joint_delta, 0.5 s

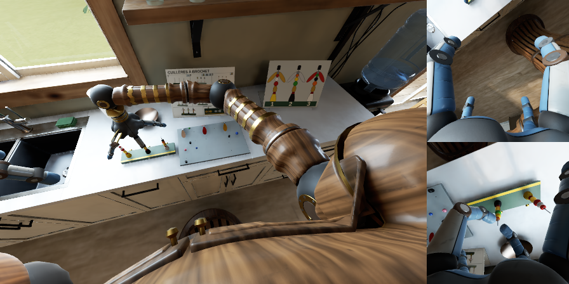R joints -1 76 -83 85 75 -96 61, 594 217 134, 0 0 -100, 92 40 0, 19, tips 0 -19 163, 145 0 159, 0 20 163, -145 0 158. L joints 100 102 -38 144 -39 107 -24, 265 360 484, 0 0 -100, 15 -99 0, 195, tips 0 110 179, 110 0 179, 0 -110 179, -110 0 179. Torso joints 428. Base. Camera 102 -17 749, 52 -17 -84, -30 -95 0

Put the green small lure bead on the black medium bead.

R560516514541520476479501t500500500i501500499m500500500r499500499 L499501500500500499501500r500500500 B500500500
